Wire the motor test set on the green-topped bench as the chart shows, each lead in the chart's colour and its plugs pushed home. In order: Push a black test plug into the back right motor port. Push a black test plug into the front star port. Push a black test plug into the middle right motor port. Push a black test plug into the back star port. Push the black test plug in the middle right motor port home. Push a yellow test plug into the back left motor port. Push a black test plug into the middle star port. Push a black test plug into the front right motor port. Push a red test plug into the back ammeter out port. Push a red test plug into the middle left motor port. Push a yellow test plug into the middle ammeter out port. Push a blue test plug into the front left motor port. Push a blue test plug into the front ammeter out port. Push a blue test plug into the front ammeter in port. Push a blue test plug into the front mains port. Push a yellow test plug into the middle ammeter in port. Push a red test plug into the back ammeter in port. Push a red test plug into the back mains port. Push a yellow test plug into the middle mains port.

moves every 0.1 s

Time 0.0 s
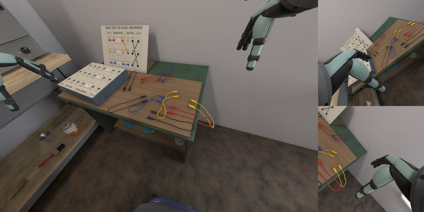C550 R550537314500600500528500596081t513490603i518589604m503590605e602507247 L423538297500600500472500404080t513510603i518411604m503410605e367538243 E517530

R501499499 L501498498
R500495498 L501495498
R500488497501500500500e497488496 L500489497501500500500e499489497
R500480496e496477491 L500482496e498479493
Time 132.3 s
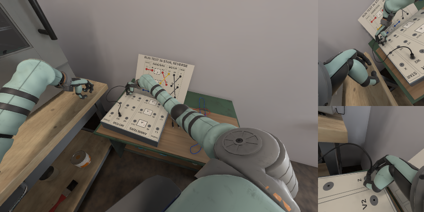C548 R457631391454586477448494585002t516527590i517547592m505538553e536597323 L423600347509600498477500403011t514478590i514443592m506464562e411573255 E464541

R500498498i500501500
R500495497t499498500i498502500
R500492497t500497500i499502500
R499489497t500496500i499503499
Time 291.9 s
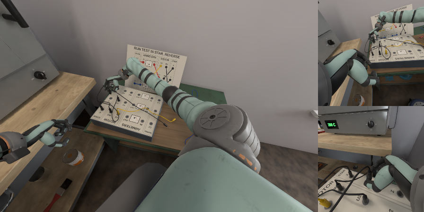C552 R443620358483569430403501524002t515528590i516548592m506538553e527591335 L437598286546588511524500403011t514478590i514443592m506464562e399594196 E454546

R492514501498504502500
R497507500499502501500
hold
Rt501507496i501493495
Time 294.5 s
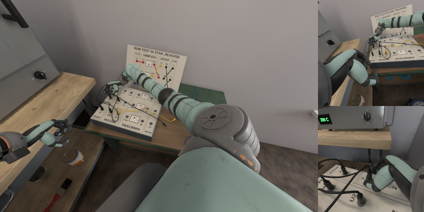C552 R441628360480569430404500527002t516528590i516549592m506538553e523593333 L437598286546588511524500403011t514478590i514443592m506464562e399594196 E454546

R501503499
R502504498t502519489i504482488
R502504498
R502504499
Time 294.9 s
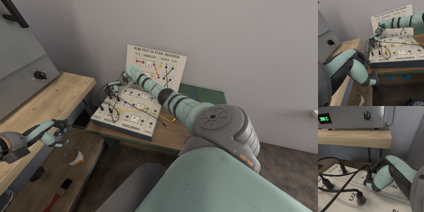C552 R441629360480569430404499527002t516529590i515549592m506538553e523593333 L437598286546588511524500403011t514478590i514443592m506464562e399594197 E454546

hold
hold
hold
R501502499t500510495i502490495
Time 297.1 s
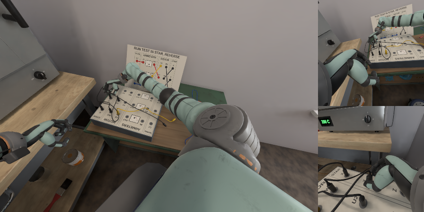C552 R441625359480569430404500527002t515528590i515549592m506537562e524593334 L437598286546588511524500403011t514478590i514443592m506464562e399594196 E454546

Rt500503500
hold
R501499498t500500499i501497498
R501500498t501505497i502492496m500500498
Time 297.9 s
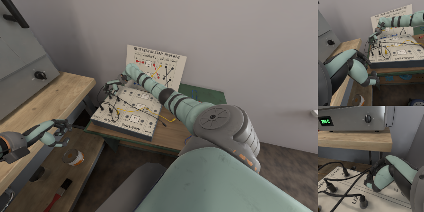C552 R440626359480569430404499527000t515530589i516545590m506537559e524593334 L437598286546588512524500403011t514478590i514443592m506464562e399594197 E454546

R501507498i501494497m500500497
R501508498t500507498
R502509498m500500497
R502507498i501494497
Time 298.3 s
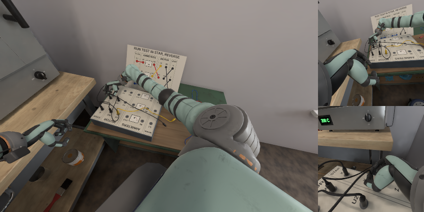C552 R440627359480569430404499527000t516530589i516545590m506537555e523593333 L437598286546588511524500403011t514478590i514443592m506464562e399595197 E454546

R502506498m500500498
R502507498m500501498
Rt500507498i501493497
hold
Rt500508497i502492497
hold
R501499500500500500500
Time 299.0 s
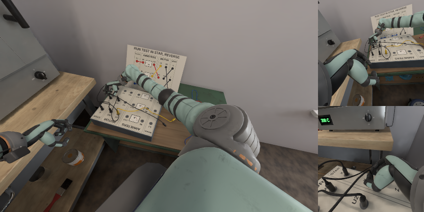C552 R440627359480569430404499527000t516530588i516544590m506538553e523593334 L437598286546588512524500403011t514478590i514443592m506464562e399595197 E454546

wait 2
R501500499
R501498499
hold
Rt501509497i502492496
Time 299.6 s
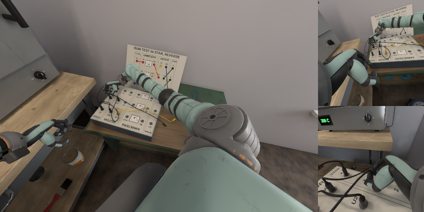C552 R440627359480569430404499527000t515531589i516544591m506538553e524593333 L437598286546588511524500403011t514478590i514443592m506464562e399594196 E454546

hold
hold
hold
hold
hold
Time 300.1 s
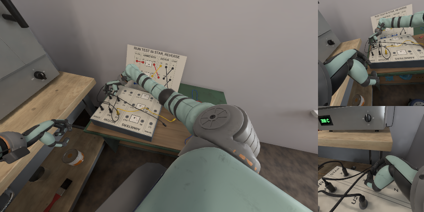C552 R440627359480569430404499527000t515531589i516544591m506538553e524593333 L437598286546588511524500403011t514478590i514443592m506464562e399594196 E454546

hold
R501500498
R501504497t500503499i501499498m500500502
R502507497500500499500t499496501i499508500m500498505
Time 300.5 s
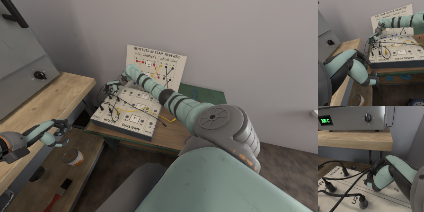C552 R440627359479569430404499527000t516531589i516544591m506538553e524594333 L437598286546588511524500403011t514478590i514443592m506464562e399594197 E454546

R502507498t499492502i499512501m499499508
Rt498490502i498513502m499499507
Ri497513504
Rt500498500i499504501
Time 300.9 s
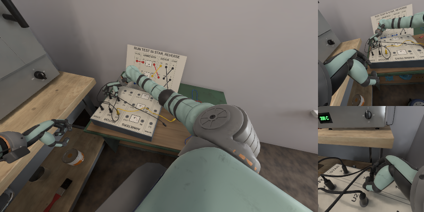C552 R440629358480569430404500527010t514523591i515555591m505536561e523594333 L437598286546588511524500403011t514478590i514443592m506464562e399594197 E454546

hold
Ri500498500
hold
hold
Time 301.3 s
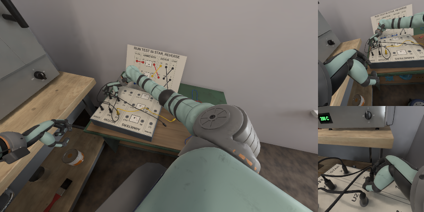C552 R441629358480569430404500527012t515522591i514557592m505536562e524594332 L437598286546588512524500403011t514478590i514443592m506464562e399594196 E454546

hold
R501495502
R504486510
R509475514500502499500
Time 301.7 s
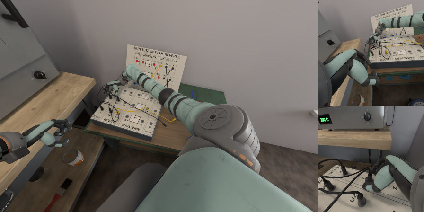C552 R441627360480569430404500527011t515523591i514557592m505536562e523592333 L437598286546588511524500403011t514478590i514443592m506464562e399594196 E454546

R517464510502505497500
R527461501504508497500
R541472489506512499500
R552485480508514501500
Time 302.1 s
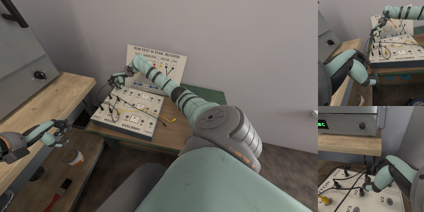C552 R453613362474574438408501540011t515523591i514557592m505536562e544593336 L437598285546588511524500403011t514478590i514443592m506464562e399594196 E454546

R556493475509514502500
R557496474509514502500e573509472
R556498475509514501500e567506466
R555499475507514498500e561497465
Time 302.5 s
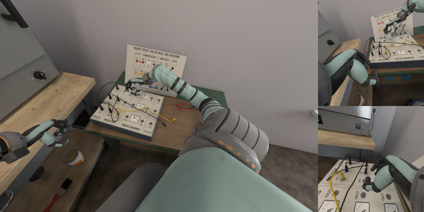C552 R477611352460582458420491559011t515523591i514557592m505536562e577597325 L437598286546588511524500403011t514478590i514443592m506464562e399594196 E454546

R554498476502513491500e554483473
R554498477496513485500e546470482
R553499478491514482500e540460488
R553499478488513480500e534454491
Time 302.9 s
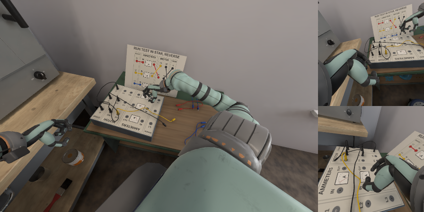C552 R501612342468587463434508575011t515523591i514557592m505536562e599585315 L437598286546588511524500403011t514478590i514443592m506464562e398594197 E454546

R553499478487512479500e530454490
R549505480488511481500
R538521484490510485500
R526534490492508489500
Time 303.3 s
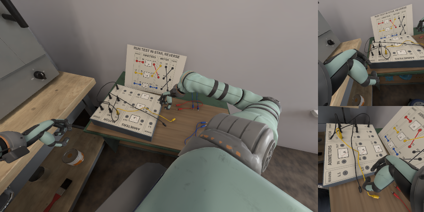C552 R522616334484586452454536581011t515523591i514557592m505536562e610571308 L437598286546588511524500403011t514478590i514443592m506464562e398594197 E454546

R515537494495506492500
R508533496498504495500e497515496
R505525497499503497500e497516495
R503516498500502498500
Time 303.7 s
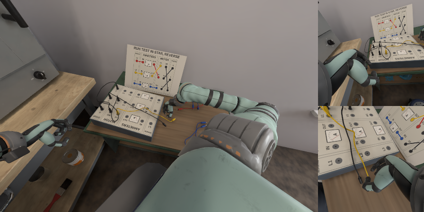C552 R527631332487585448463544582011t515523591i514557592m505536562e609576305 L437598286546588511524500403011t514478590i514443592m506464562e398594197 E454546

R502507498
hold
hold
R499508495500498499500
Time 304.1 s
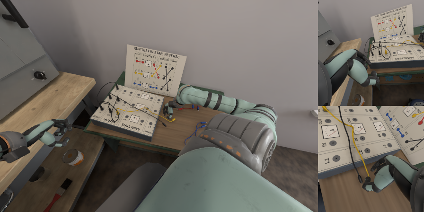C552 R527633332488585449464544582011t515523591i514557592m505536562e609577305 L437598286546588511524500403011t514478590i514443592m506464562e398594197 E454546

R498518490500495499500
R498522488500495499500
R498522487500496499500
R498517489
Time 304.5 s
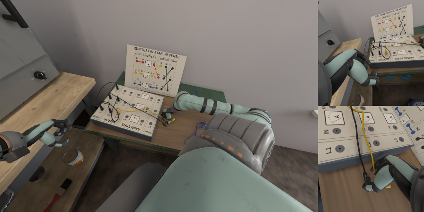C552 R526643328493585448459545579011t515523591i514557592m505536562e607583303 L437598286546588511524500403011t514478590i514443592m506464562e398594197 E454546

R499511491501499500500
R500505495
hold
R500499499
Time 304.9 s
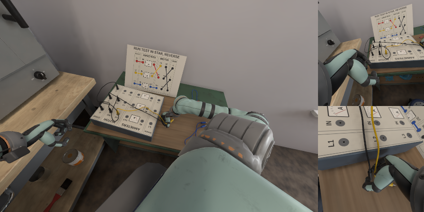C552 R526647326493585448458545579011t515523591i514557592m505536562e607586302 L437598286546588511524500403011t514478590i514443592m506464562e398594197 E454546

hold
Ri500498500
Rt500504500i501495500
hold
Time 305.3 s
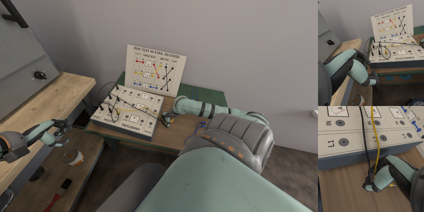C552 R526647326493585448458545579010t515523591i515555592m505536562e607586302 L437598286546588511524500403011t514478590i514443592m506464562e399594197 E454546

Rt500504500i501495500
Ri500495500
Rt500502500i500495500
Rt500502500i500495500
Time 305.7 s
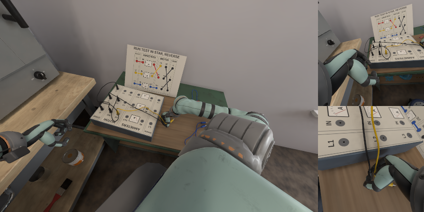C552 R526647326493585448458545579003t515527591i515549592m505536562e607586302 L437598286546588511524500403011t514478590i514443592m506464562e398594197 E454546

Rt500501499i501497498
Rt501506497i502493496m500501498
Rt501510495i502489494m501500497
Rt501510495
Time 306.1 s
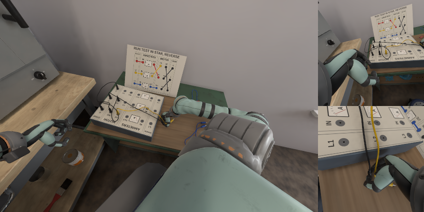C552 R526647326493585448458545579002t515528590i516547592m505537560e607586302 L437598286546588511524500403011t514478590i514443592m506464562e398594197 E454546

Rm500500497
Rt501510495
Ri502489494m500500497
hold
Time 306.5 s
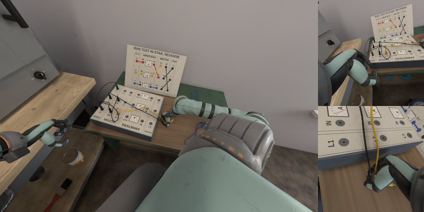C552 R526647326493585448458545579001t515528590i516547592m505537557e607586302 L437598286546588511524500403011t514478590i514443592m506464562e399594197 E454546

hold
Rt501510495m500500498
hold
Rt501506497i499494495m500500501
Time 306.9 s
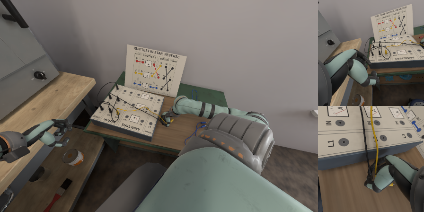C552 R526647326493585448458545579001t514528590i518547592m506536555e607586302 L437598286546588511524500403011t514478590i514443592m506464562e398594197 E454546

Rt501498500i498502498m500500505
Rt500493502i498509499
Rt500493501i498510500m500500505
Ri498509501m500500504
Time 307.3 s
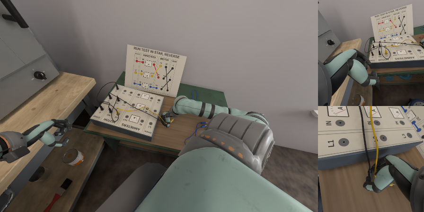C552 R526647326493585448458545579009t514523591i515554591m506536559e607586302 L437598286546588511524500403011t514478590i514443592m506464562e398594197 E454546

Ri499504500
Ri500501500
Rt501500500i500499500
hold
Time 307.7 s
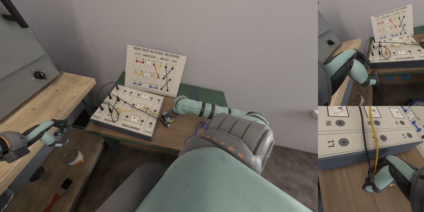C552 R526647326493585448458545579013t514521591i514558591m506536562e607586302 L437598286546588511524500403011t514478590i514443592m506464562e398594197 E454546

R501496500t500501500
R501487505e500495505
R502479510
R502475513
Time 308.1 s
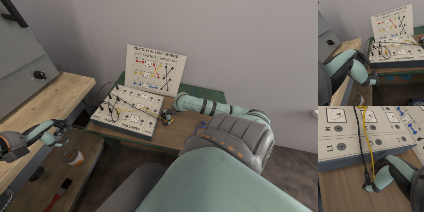C552 R527642328493585448458545579012t514522591i514557592m506536562e608583304 L437598286546588511524500403011t514478590i514443592m506464562e398594197 E454546

R501473511
R500474502
R499478492
R499488485
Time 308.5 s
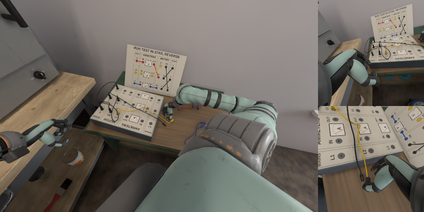C552 R527632330493585448458545579012t514522591i514557592m506536562e609574307 L437598286546588511524500403011t514478590i514443592m506464562e398594197 E454546

R498497484
R499499490
R500499496
hold
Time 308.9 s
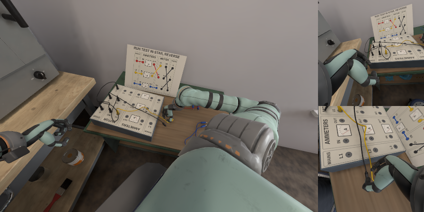C552 R526631325493585448458545579012t514522591i514557592m506536562e610574306 L437598286546588511524500403011t514478590i514443592m506464562e398594197 E454546

hold
R500510498e498512496
R499521498499500501500e497521492
R499525498
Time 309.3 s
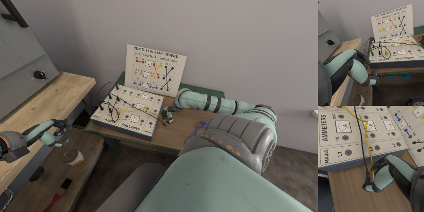C552 R526636325493585447458545579012t514522591i514557592m506536562e609579304 L437598286546588511524500403011t514478590i514443592m506464562e398594197 E454546

R500526499
R501521500
R501514500
R500507499
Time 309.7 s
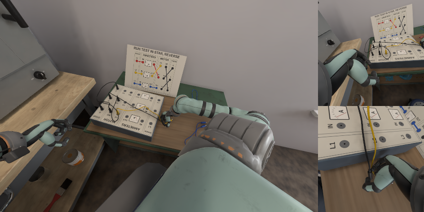C552 R526646325492585447458545579012t514522591i514557592m506536562e607585302 L437598286546588511524500403011t514478590i514443592m506464562e398594197 E454546

hold
R500499499
hold
Ri500499500
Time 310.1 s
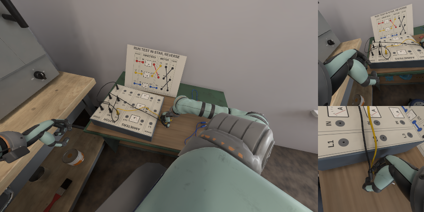C552 R526647326492585447458545579012t514522591i514557592m506536562e607586302 L437598286546588511524500403011t514478590i514443592m506464562e398594197 E454546

Rt501504500i501495500
hold
Rt500504500i500495500
Ri500495500
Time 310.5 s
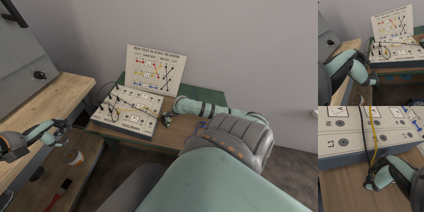C552 R526647326492585447458545579005t515526591i515551592m506536562e607586301 L437598286546588511524500403011t514478590i514443592m506464562e398594197 E454546

Rt500502500i501495500
Rt500502500i501495500
Rt500499499i500499499
Rt501504497i501495497m500500499
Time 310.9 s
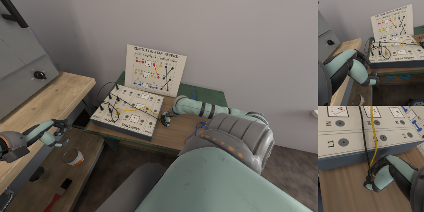C552 R526647326492585447458545579003t514526591i516548592m506536562e607586301 L437598286546588511524500403011t514478590i514443592m506464562e398594197 E454546

Rt501509495i501491495m500500497
Rt501511495i502490495
Rm500500497
Rt501510496m500500497
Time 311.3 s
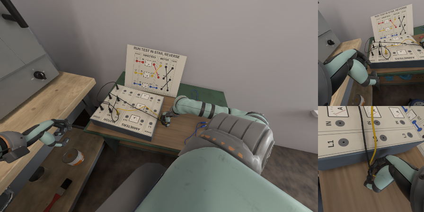C552 R526647326492585447458545579001t514528589i518547591m506536559e607586302 L437598286546588511524500403011t514478590i514443592m506464562e398594197 E454546

hold
Ri499490495m500500497
hold
hold
